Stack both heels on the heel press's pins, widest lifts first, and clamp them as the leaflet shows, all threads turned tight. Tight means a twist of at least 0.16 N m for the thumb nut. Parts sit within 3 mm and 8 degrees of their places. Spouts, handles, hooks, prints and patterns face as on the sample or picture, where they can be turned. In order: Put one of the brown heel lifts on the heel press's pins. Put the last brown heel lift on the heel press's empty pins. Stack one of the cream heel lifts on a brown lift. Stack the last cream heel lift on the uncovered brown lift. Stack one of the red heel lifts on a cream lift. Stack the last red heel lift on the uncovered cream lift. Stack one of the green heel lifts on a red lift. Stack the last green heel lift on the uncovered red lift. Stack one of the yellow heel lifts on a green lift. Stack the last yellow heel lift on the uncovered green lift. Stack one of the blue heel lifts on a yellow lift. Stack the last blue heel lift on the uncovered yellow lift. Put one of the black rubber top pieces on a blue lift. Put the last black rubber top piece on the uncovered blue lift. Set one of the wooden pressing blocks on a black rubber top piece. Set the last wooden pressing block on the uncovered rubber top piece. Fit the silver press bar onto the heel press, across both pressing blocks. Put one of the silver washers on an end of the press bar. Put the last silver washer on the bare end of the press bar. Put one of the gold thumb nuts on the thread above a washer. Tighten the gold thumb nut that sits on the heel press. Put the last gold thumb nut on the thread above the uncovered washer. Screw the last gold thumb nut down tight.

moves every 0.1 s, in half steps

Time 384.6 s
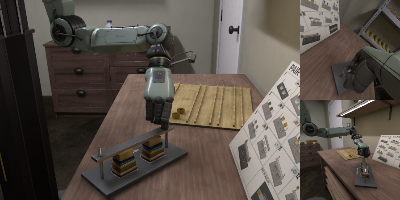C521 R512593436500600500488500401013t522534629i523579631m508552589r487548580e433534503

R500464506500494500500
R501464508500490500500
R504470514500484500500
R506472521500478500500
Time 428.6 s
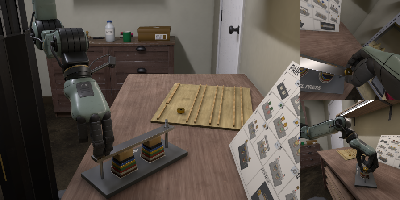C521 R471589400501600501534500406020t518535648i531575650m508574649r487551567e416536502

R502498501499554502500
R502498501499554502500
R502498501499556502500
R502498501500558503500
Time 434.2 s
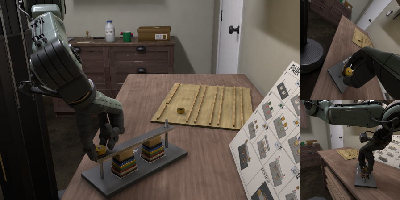C521 R471589400501600500540500591038t520528649i530584650m508585650r487549579e434509448

hold
hold
hold
hold
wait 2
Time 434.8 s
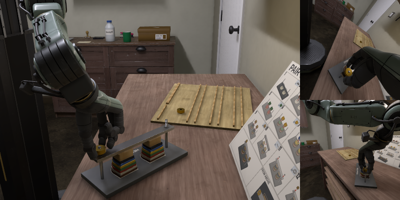C521 R471589400500600500539500592038t520528649i530584650m508585650r487549579e435508447

R500502500
hold
hold
Rt500501500i500498500m500499500
Rt500505500i500494500m500495500
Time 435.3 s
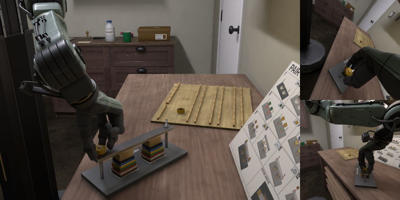C521 R471589400500600500539500592036t520528649i530583650m508584650r487549579e435508447

Ri500494500
Rt500505500i500494500m500495500
Rt500504500i500494500m500495500
Rt500504500i500494500m500495500
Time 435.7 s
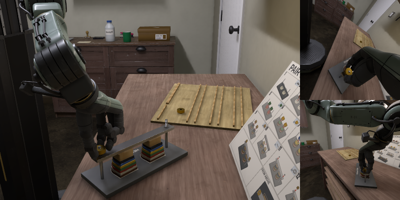C521 R471589400500600500539500592024t520533649i531576651m508578650r487549579e435508447

Rt500499500m500495500
Ri500499499m501495500
Rt500505499i500496499m500499499
Rt501511498i499494498m500498498r500500498
R498500499500502500500t501513497i499493498m500497498r500500496
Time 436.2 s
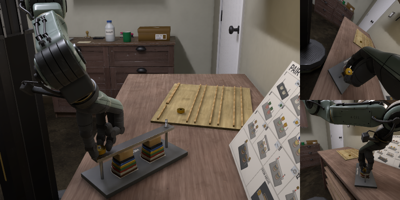C521 R471589400500600500539500592022t520534649i531574650m508575650r487549579e435508447

R498500499500518500500t500510498i499495499
R500500500500542500500r500500497
R500500500500562500500t501508498i499494498r500500497
R500500500500576500500t502510498i499493498m499495498r500500497
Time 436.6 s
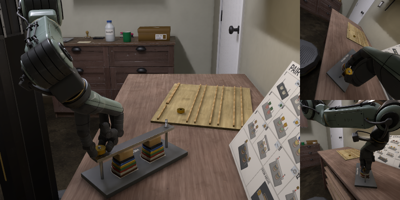C521 R471589400499600500564500577021t519535649i531574651m508576650r487549575e430514453

R500500500498584499500t503511497m499494498r500500497
R500500500498586499500t503512497r500501497
R499500502498586499500i498492498r500501497
R499500502498586499500r500501497
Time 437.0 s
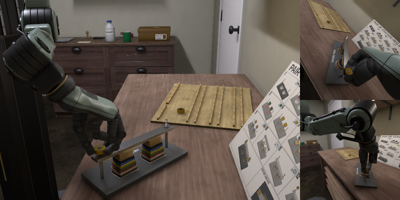C521 R471589400500600500598500522020t519535649i532574651m508575650r487550571e421527471

R502500501500584500500r500501497
R502500501500576500500
R499500502498570499500
R499500502497568500500
